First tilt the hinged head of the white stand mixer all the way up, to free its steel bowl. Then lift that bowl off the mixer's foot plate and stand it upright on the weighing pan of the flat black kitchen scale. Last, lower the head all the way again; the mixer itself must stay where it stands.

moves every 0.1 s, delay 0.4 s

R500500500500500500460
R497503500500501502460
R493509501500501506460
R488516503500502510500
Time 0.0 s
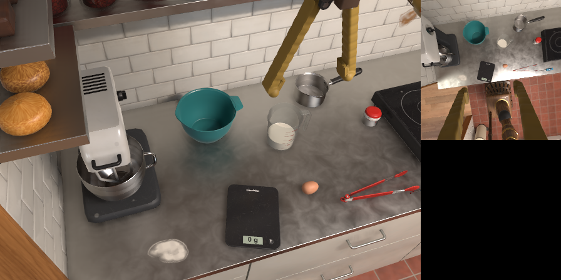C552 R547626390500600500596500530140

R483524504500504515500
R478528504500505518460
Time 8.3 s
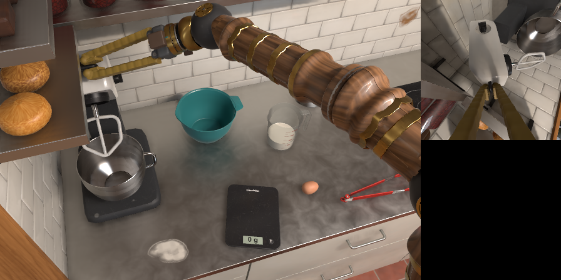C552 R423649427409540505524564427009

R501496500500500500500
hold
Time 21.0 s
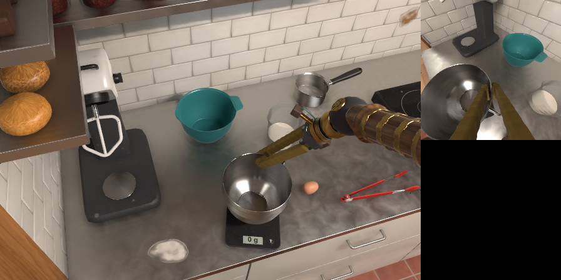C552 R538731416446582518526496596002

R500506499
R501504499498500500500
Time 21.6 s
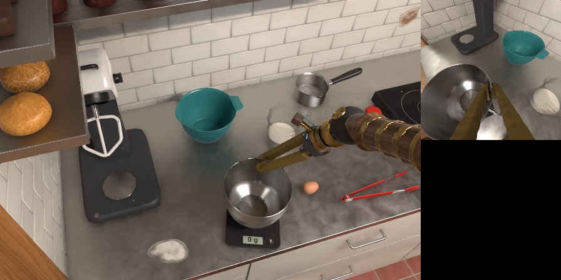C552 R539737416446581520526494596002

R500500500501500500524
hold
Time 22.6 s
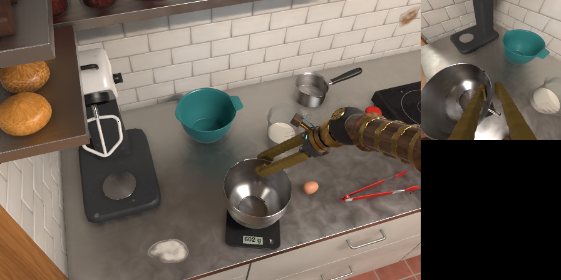C552 R539737416446582520526493596029

R503490499500500500497
R505479497
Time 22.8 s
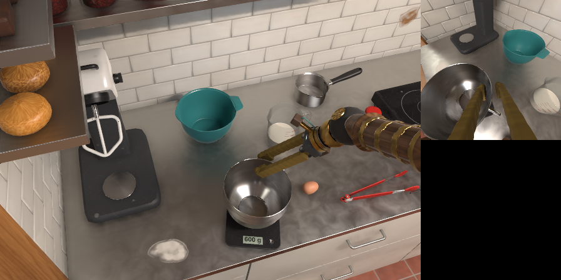C552 R539737416446582520526494596030

R506466497499501501500
R503459497497503502500
R491461498492506503500
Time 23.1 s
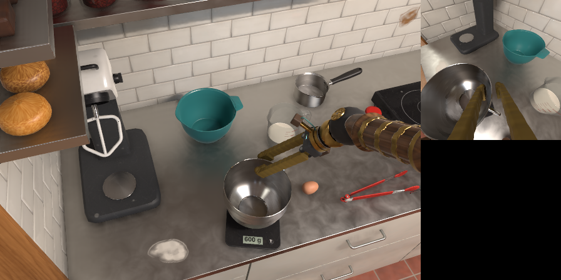C552 R539737416446582520526494596030

R478469501488509505500
R471475503486510506500
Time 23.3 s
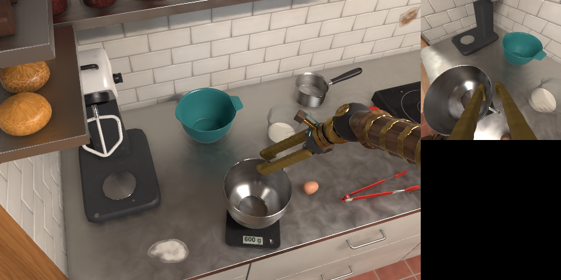C552 R540731415446582520526494596029

R470478503486510507500
R470479503486511507500
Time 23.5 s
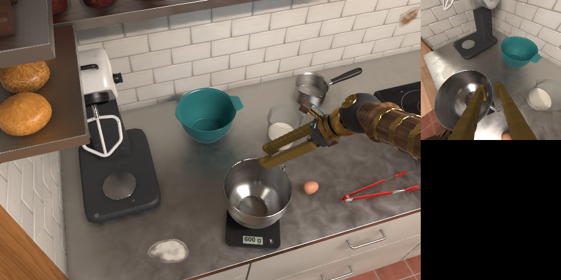C552 R540722414445581520530497595027

R470479503486511507500
R470479503486510507500
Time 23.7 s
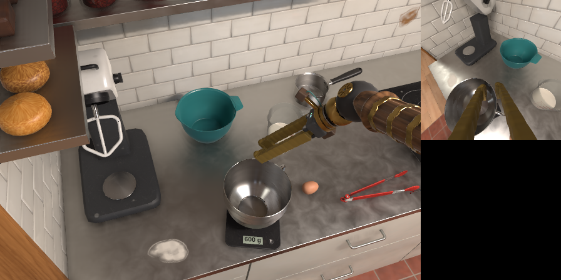C552 R535716415444581516537508593027

R470478503486510507500
R471478503486511507500
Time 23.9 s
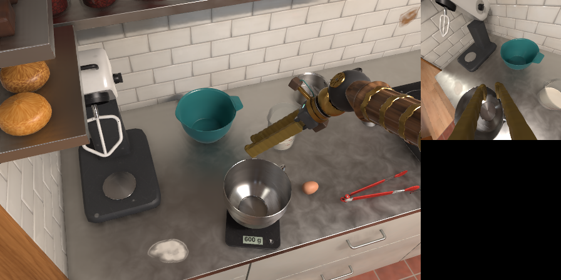C552 R528711415441580512544519588027

R470479503486511507500
R470478504486510507500
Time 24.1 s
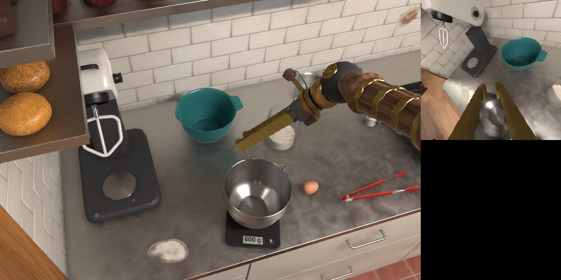C552 R520705416438578508551533579027

R471478503486510507500
R470478503486511507500
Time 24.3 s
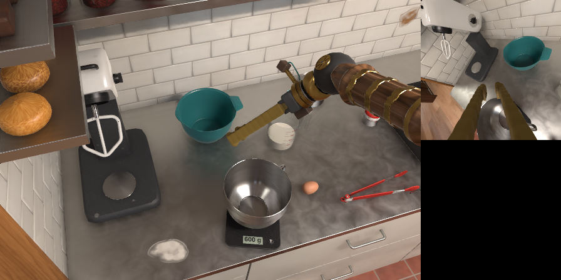C552 R513700417436577505556543571027

R470478503486511506500
R471478504486510506500
